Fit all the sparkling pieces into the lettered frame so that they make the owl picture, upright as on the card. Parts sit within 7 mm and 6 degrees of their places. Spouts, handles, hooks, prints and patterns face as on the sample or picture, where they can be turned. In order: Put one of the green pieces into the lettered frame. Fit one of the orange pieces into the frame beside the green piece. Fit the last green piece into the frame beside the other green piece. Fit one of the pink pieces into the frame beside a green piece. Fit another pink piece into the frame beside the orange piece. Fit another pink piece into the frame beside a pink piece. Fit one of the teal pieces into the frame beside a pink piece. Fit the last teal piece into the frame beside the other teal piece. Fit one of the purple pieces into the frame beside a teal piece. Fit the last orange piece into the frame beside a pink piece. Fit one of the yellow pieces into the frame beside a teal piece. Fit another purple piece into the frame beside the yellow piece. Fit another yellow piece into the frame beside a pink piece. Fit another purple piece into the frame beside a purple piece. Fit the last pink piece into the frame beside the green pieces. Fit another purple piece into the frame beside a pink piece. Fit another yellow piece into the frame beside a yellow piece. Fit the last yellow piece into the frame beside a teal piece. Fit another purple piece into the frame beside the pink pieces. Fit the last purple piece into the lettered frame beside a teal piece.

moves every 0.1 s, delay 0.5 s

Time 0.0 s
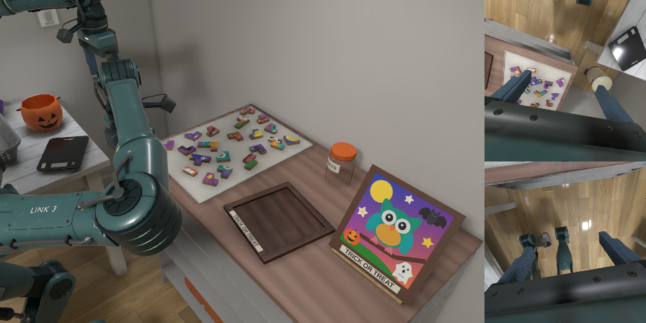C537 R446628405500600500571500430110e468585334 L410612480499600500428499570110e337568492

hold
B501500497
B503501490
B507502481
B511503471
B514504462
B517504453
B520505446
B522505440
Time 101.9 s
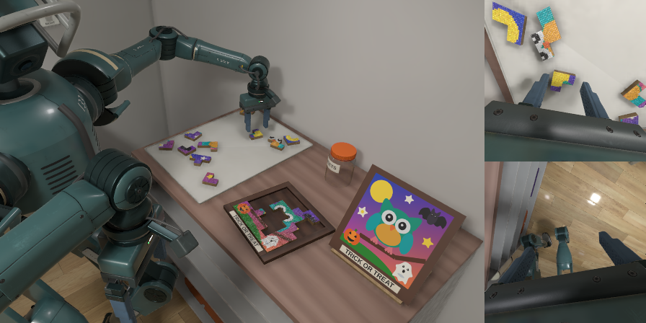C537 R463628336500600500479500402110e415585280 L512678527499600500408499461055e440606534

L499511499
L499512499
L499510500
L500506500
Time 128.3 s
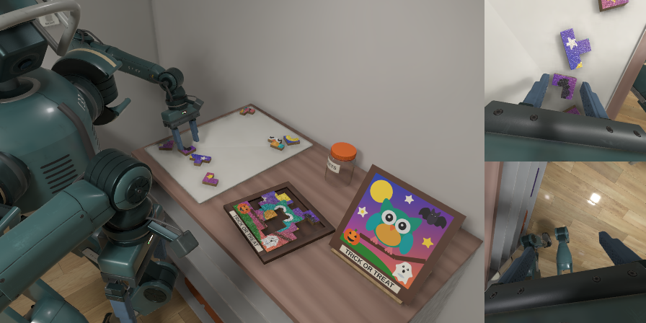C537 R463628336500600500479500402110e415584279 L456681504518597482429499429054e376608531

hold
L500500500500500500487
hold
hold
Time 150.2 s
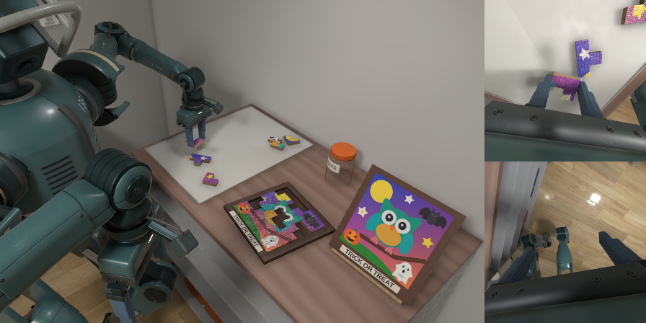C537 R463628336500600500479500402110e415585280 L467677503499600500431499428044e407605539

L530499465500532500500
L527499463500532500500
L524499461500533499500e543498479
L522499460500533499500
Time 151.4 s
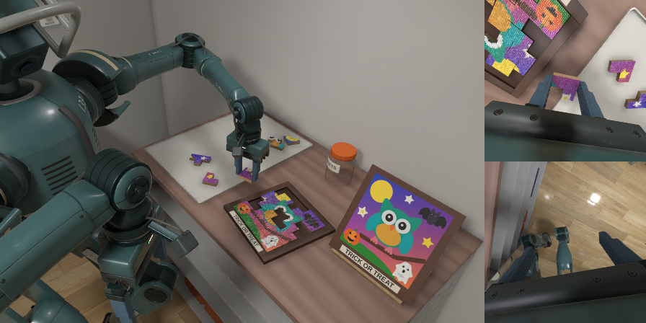C537 R463628336500600500479500402110e415585280 L504677457499600501422499563044e466607516

L501507494500504500500
L500508499
hold
hold
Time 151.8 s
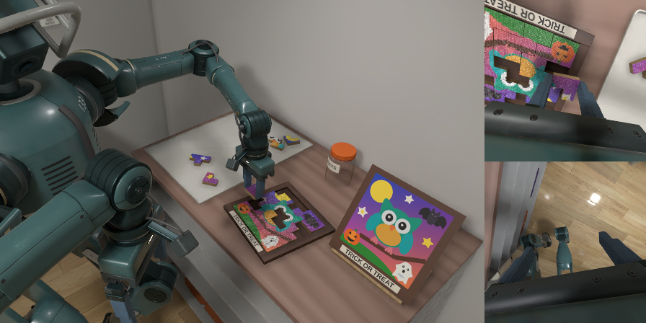C537 R463628336500600500479500402110e415585280 L508678444499600501447499585044e473608507

L500500500
hold
hold
hold
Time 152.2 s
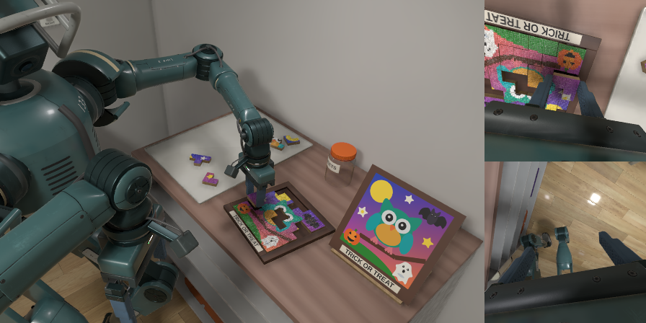C537 R463628336500600500479500402110e415585280 L508681442499600501452499588044e474609506

L499502499
L499504499
L500505500
L501504500
L501502498
L500502498
L500503499
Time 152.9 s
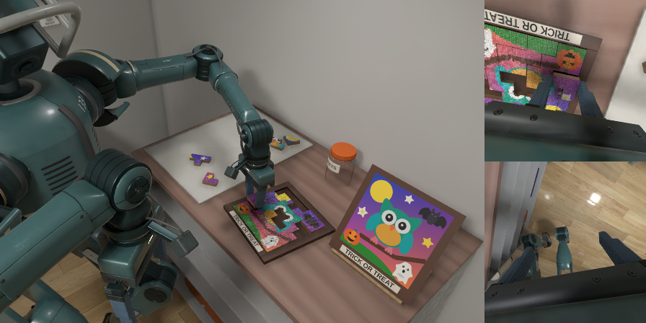C537 R463628336500600500479500402110e415585280 L508682442499600501451499587044e475610506

L500503500
L500502501
hold
hold
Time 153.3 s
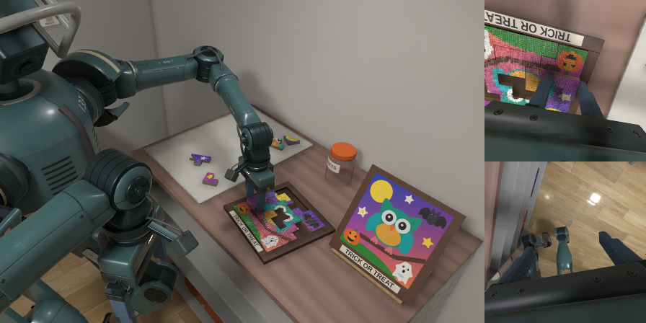C537 R463628336500600500479500402110e415585280 L508684441499600501451499587044e475610505

hold
L500500500500500500504
hold
hold
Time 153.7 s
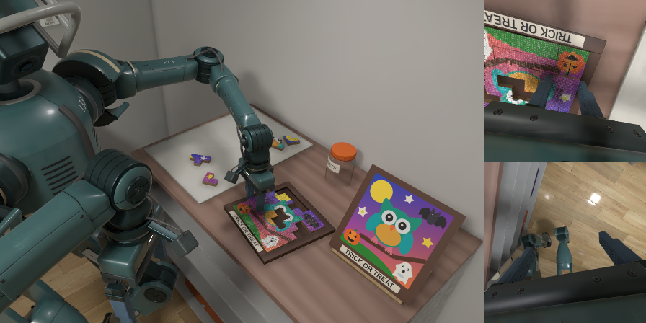C537 R463628336500600500479500402110e415585280 L508685441499600501451499587044e475611505

hold
hold
hold
L500492500
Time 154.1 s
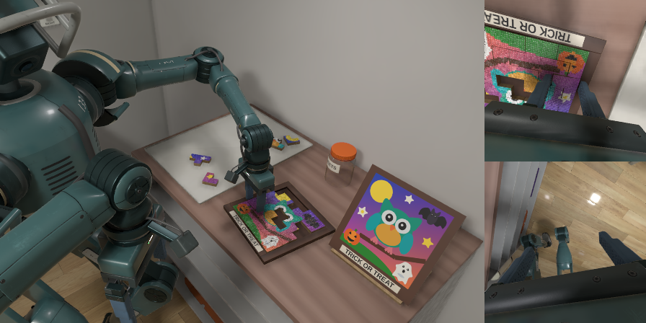C537 R463628336500600500479500402110e415585280 L508685441499600501451499587048e475611505

L500484501500500500507
L501485504499496500500
L502490508499491501500
L504493513499485502500e494493509
L507495518498480502500
L509496523498476502500
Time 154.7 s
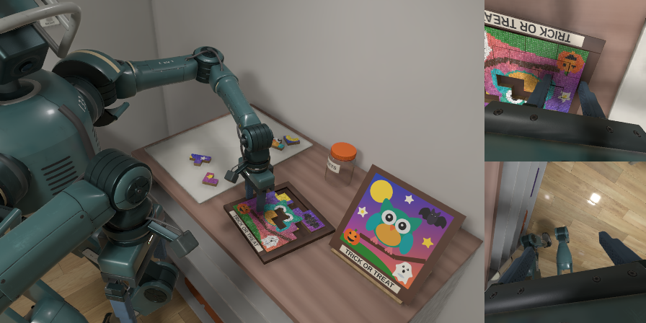C537 R463628336500600500479500402110e415585280 L508682441499600501451499587048e475609506

L509497526497472503500
L510498528496469502500
L511499529496468502500
L512500530497468502500
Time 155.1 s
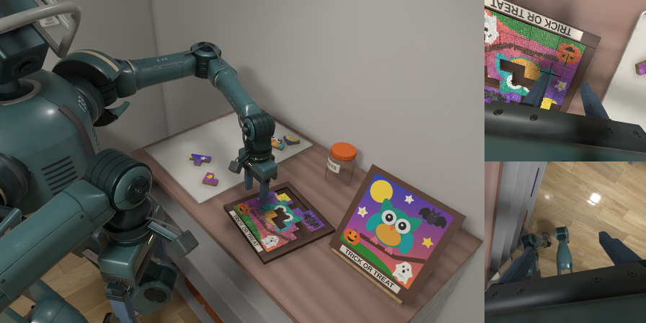C537 R463628336500600500479500402110e415585280 L509678446498600499437499578055e472607510

L512499530496468501500
L512499530496468500500
L512499530496468500500
L513499530496467499500
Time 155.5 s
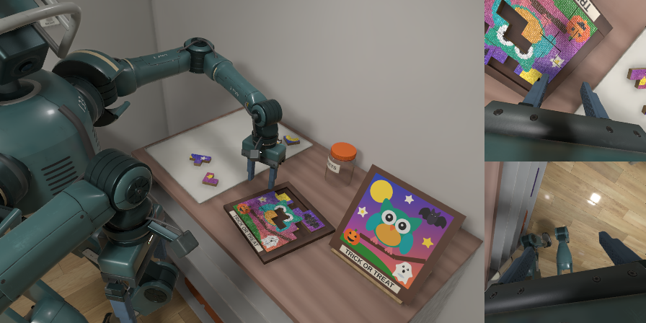C537 R463628336500600500479500402110e415585280 L514677457496600492410500543055e465608517

L513499531496467499500
L513499531496467498500e486497510
L512499531497468498500e487496509
L513499532497468497500e487498508
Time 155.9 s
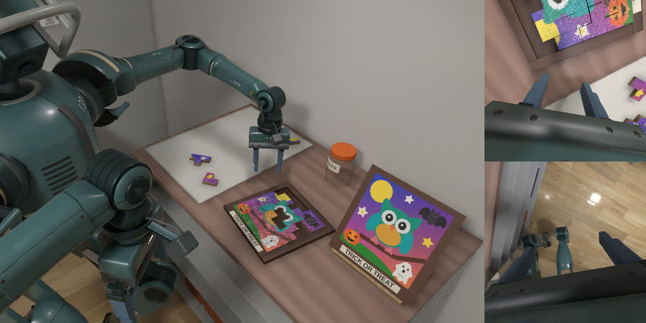C537 R463628336500600500479500402110e415585280 L519676471500599486400499495055e459608523

L514499532497467497500e489499507
L513499532498467497500
L513499532498467497500
L513499533498467496500
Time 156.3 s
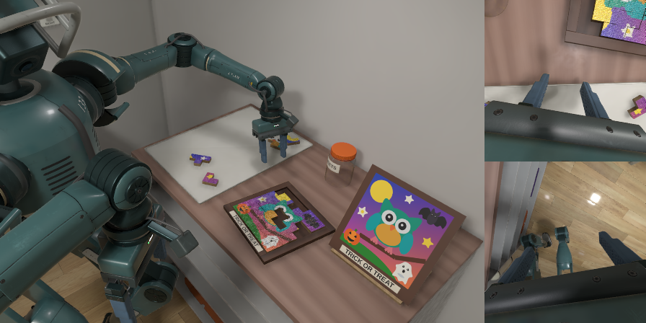C537 R463628336500600500479500402110e415585280 L525676484511598482415500447055e452607527

L512499533499468496500
L511500532500469497500
L511501528500472497500
L509502524500476497500
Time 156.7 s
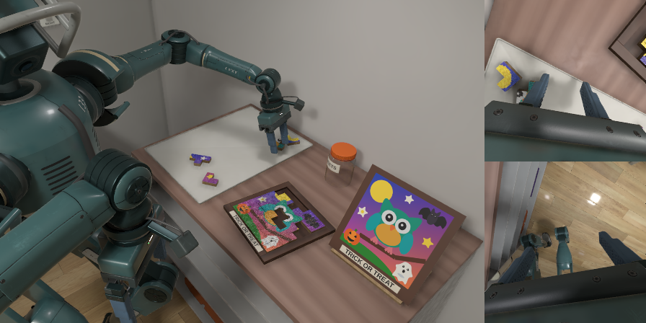C537 R463628336500600500479500402110e415585280 L530676499523597488452500412055e448607530

L507503520500481497500
L505505514501487498500
L503507509501492499500
L501508504500496500500
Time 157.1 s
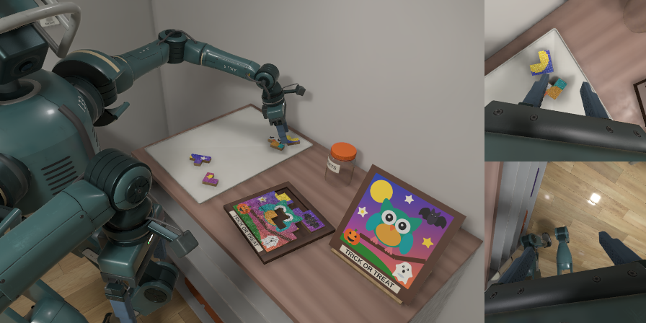C537 R463628336500600500479500402110e415585280 L536675513531595500498500400055e447607530

L500507501
L500505500
hold
hold
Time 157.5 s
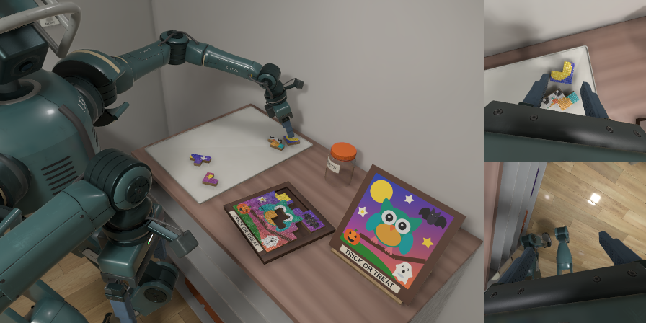C537 R463628336500600500479500402110e415585280 L538677521534594509524501403055e448608529

hold
L500506499500499500500
L499511499
L499512499
